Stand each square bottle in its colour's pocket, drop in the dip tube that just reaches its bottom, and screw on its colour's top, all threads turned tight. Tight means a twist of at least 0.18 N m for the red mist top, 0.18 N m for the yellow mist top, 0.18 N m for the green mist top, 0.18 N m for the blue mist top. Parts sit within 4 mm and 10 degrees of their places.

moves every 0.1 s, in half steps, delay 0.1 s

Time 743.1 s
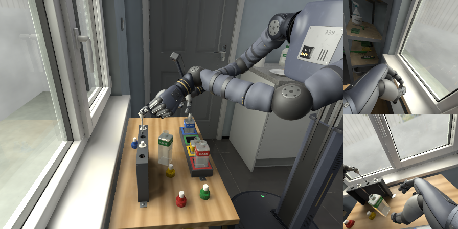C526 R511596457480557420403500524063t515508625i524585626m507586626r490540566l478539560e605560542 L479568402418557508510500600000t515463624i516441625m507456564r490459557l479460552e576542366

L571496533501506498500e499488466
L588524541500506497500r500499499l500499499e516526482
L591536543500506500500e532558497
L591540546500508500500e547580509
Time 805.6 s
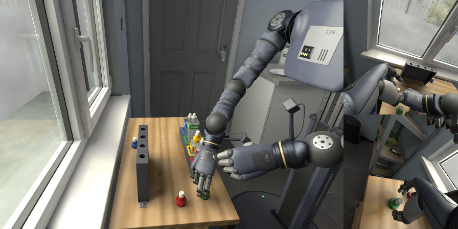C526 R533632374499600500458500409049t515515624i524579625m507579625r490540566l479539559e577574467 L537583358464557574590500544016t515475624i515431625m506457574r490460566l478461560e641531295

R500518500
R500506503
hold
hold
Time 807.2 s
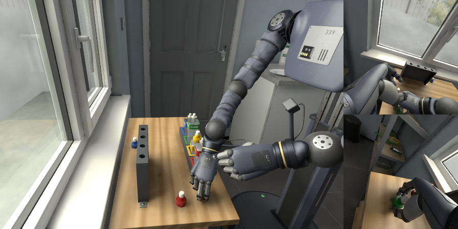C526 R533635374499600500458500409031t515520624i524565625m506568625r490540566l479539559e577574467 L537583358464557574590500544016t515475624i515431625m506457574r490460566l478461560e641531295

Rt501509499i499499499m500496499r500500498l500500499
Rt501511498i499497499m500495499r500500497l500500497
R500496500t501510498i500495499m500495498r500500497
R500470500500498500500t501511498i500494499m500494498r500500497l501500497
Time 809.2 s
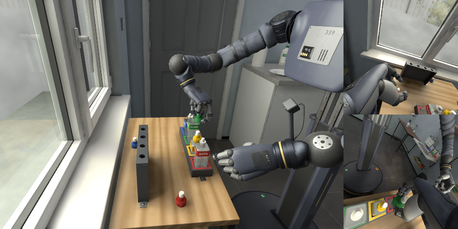C526 R530587430499600499587500452027t515523624i523564625m505566625r489542556l478541551e553548501 L537583358464557574590500544016t515475624i515431625m506457574r490460566l478461560e641531294

R494490599503438500500e480436548
R494506582503450500500e485444539
R497524556501466498500e490460525
R498536529501482498500e494478511
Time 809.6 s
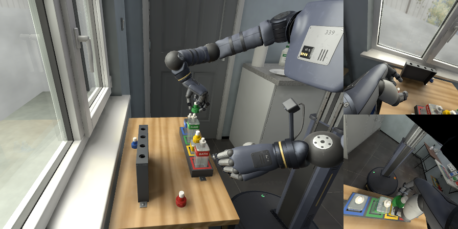C526 R529589448499600500599501487027t515523624i523564625m505566625r489542556l478541551e550537510 L537583358464557574590500544016t515475624i515431625m506457574r490460566l478461560e641531294

R498538509e498496499
R499524502
R500508500
hold
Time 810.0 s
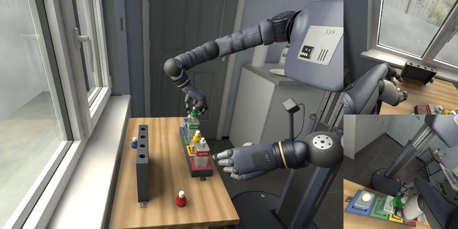C526 R529594449500600500599500490027t515523624i523564625m505566625r489542556l478541551e550537509 L537583358464557574590500544016t515475624i515431625m506457574r490460566l478461560e641531295

hold
R499504502
R499510504
R500514503
R502512501
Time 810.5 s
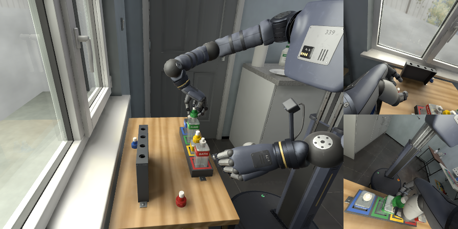C526 R529595450500600500599500489027t515523624i523564625m505566625r489542556l478541551e550537509 L537583358464557574590500544016t515475624i515431625m506457574r490460566l478461560e641531295

R500508500
hold
R500500500
Rt501520494r500501499
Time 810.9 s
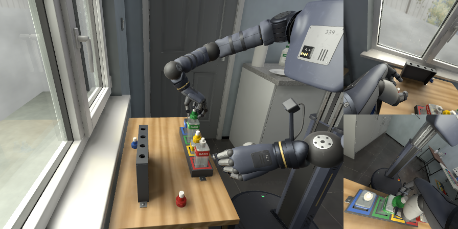C526 R529597450500600500599500489027t515523624i523564625m505566625r489542556l478541551e550538509 L537583358464557574590500544016t515475624i515431625m506457574r490460566l478461560e641531295

hold
R500504500
R500508500500508500500
R500508497500544500500
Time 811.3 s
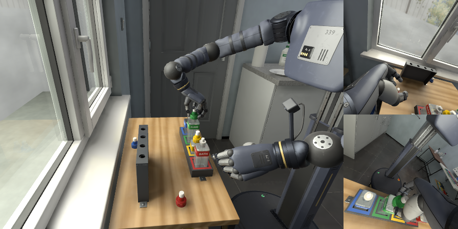C526 R529598449500600500599500487027t514523624i523564625m505566625r490543556l478541551e551538509 L537583358464557574590500544016t515475624i515431625m506457574r490460566l478461560e641531295

R499502494499580502500t501517496i499492498m501492497l500501500
R501502498499596502500t501514497i499493498m501493497
R499504502500602500500t502517496i499492498m500492497e545500578
R497502500498602499500t502519495i499491497m499490496
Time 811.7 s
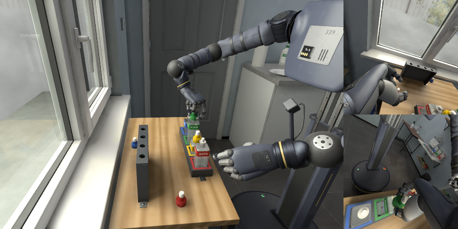C526 R529598449500600501569501428027t514523624i524564625m506566625r490543556l478542551e558540523 L537583358464557574590500544016t515475624i515431625m506457574r490460566l478461560e641531295

R498502499497600500500t503520495
R500502500499598502500
R500502500499594502500
R500502500499590502500
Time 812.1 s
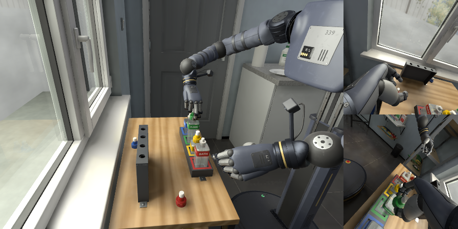C526 R529598449500600501503501400027t514523624i524564625m506566625r490543556l478542551e569538537 L537583358464557574590500544016t515475624i515431625m506457574r490460566l478461560e641531294

R500502500498586499500e539510528
R501502498498584499500e548548510
R498502499500588500500e555578492 L500500500
R499502502500594500500e547582476
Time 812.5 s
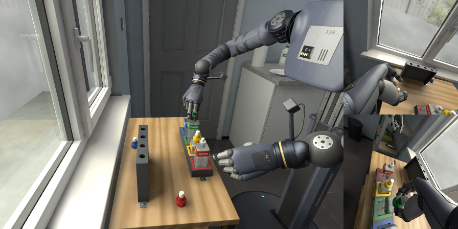C526 R529598448500600500441500419027t513523624i524564625m506566625r490543556l478542551e579546539 L537583358464557574590500544016t515475624i515431625m506457574r490460566l478461560e641531294

R498502503500598500500
R497502500502600501500
R497502500502602501500
R499502502503602500500
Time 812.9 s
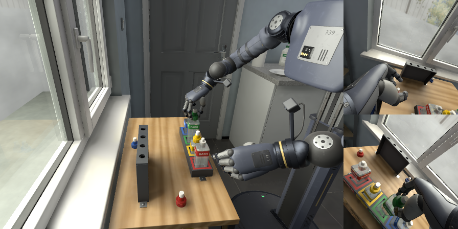C526 R528598449500600499402499481027t513523624i524564625m506566625r490543556l478542551e584563528 L537583358464557574590500544016t515475624i515431625m506457574r490460566l478461560e641531294

R500502503501602498500t505520495
R502502501501590498500
R503502500503550500500
R501500498503516500500
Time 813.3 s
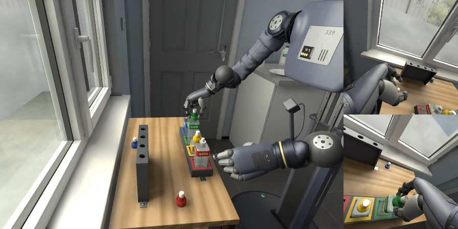C526 R528599449499600499408500540027t515523624i524564625m506566625r490543556l478542551e585574510 L537583358464557574590500544016t515475624i515431625m506457574r490460566l478461560e641531294

hold
hold
R501500498501502498500t501513497i499494498m500494498
R501500498501504498500t500503500i500498500m500499500
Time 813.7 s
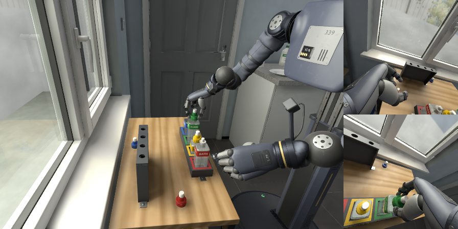C526 R528599449500600500409500542027t515523624i524564625m506566625r490543556l478542551e585574509 L537583358464557574590500544016t515475624i515431625m506457574r490460566l478461560e641531294

R500502500500504500500t500499500i500501500m500501500
Rt500498500i500502500m500502500
R502502501500498500500t501497500i500504500m500503500
R500500500500488500500t501495500i500507500m500506500r500500501l500500501
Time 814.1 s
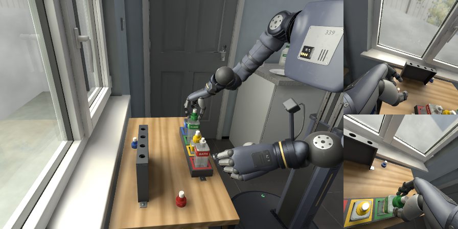C526 R528599449500600500410500543032t515521624i525567625m506569625r490543556l478542551e585575508 L537583358464557574590500544016t515475624i515431625m506457574r490460566l478461560e641531294

R500498500500452500500i500509500m500507500r500498504l501498503e497474556
R500498500500418500500t500498500r500499503l501498506
R502500501500402500500i499503500r500498506l500499503
R502500501500398500500i499501500m501501500r500500504l501498503
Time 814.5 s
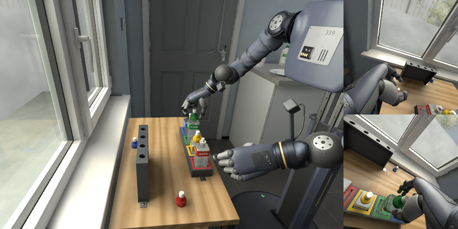C526 R528599449500600501400500491044t515517624i524576625m506576625r490541560l478540556e584566524 L537583358464557574590500544016t515475624i515431625m506457574r490460566l478461560e641531294

R501498498498398499500r500500504l501499503e488416584
R500498497498400499500r500500502l501499503
R498498499497402500500r500500502
R500498500497404500500r500500502l500500501e455416531
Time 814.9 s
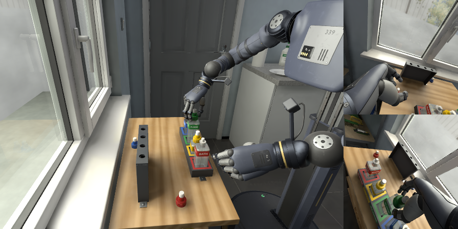C526 R529599448500600501434501425044t515517624i524576625m507576625r490541564l479539559e580549538 L537583358464557574590500544016t515475624i515431625m506457574r490460566l478461560e641531294

R499498502497410500500l500500501e445416515
R496498505498416499500r500499501e452444496
R497498500500416500500
R500498497500410500500
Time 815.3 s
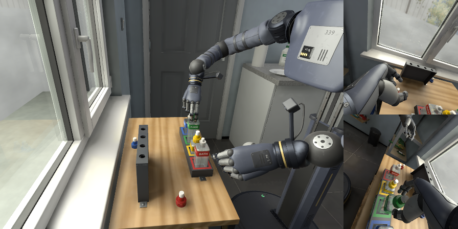C526 R529599449500600501494501400044t515517624i524576625m507576625r490540566l478539560e570538538 L537583358464557574590500544016t515475624i515431625m506457574r490460566l478461560e641531294

R500498500498404499500
R500498500498402499500
R500500500500400500500
R502500501500398500500
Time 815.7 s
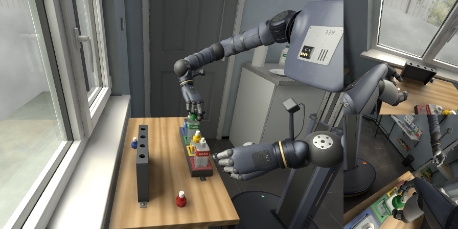C526 R529599449500600500563500422044t515517624i524576625m507576625r490540566l478539560e560541525 L537583358464557574590500544016t515475624i515431625m506457574r490460566l478461560e641531294

R502500501502398501500e451494423
R500500500502400501500
R499498502502416501500
R500500500503454500500
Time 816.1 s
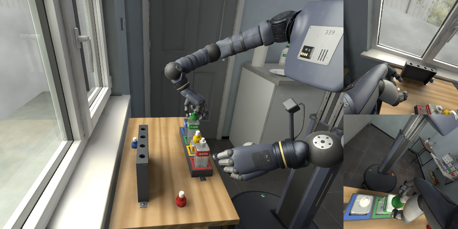C526 R529598449500600499599500484044t515517624i524576625m507576625r490540566l478539560e551540510 L537583358464557574590500544016t515475624i515431625m506457574r490460566l478461560e641531294

R499500502
hold
hold
hold
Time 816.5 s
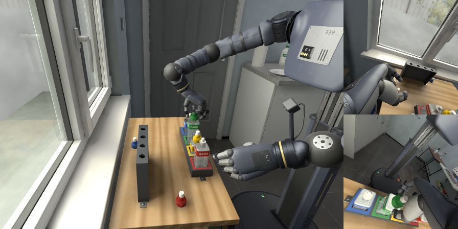C526 R529598449500600500599500489044t515517624i524576625m507576625r490540566l478539560e551539508 L537583358464557574590500544016t515475624i515431625m506457574r490460566l478461560e641531294

Rt500503500i500498500m500498500
Rt500505500i500495500m500495500
hold
Rt500504500i500496500m500495500
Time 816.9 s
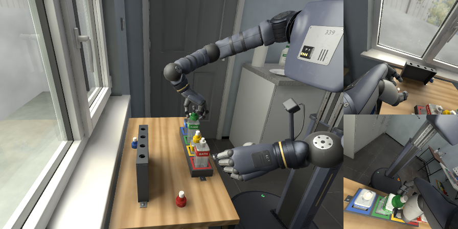C526 R529598449500600500599500489036t515521624i524572625m507572625r490540566l478539560e551539508 L537583358464557574590500544016t515475624i515431625m506457574r490460566l478461560e641531294

Rt500504500i500496500m500495500
Rt500504500i500496500m500495500
Rt499499500i500496500m500495500
Rt500503500i500499500m500499500
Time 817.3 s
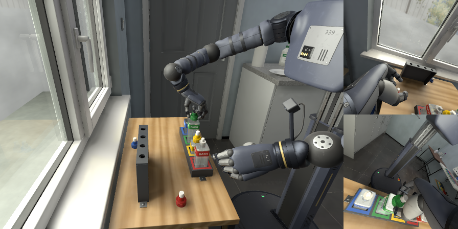C526 R529598449500600500599500489030t515522625i524568625m507567626r490540566l478539560e551539508 L537583358464557574590500544016t515475624i515431625m506457574r490460566l478461560e641531294

Rt501512497i500497499m500497498r500501498l501501498
Rt502520495i499494498m499494497r500500497
R500500500500502500500t501521494i499491497m499491496r500500497l501500497
R501502498500534500500i499490498m499490497r500500497l500500498
